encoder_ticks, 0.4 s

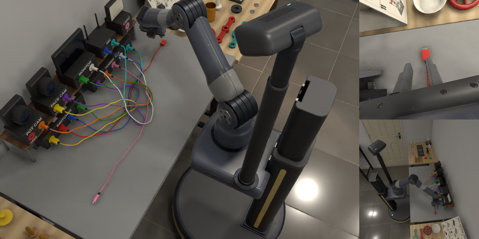R joints 24 54 67 -34 46 77, 583 -334 85, 9 -48 -87, -98 -18 0, 28. Torso joints 488. Base. Camera -123 783 1320, 26 -50 -83, -88 -47 0
2323,2666,2810,1660,2574,2922,28,488,0,0,2048

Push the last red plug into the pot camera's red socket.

2348,2718,2772,1647,2585,2976,28,488,0,0,2048
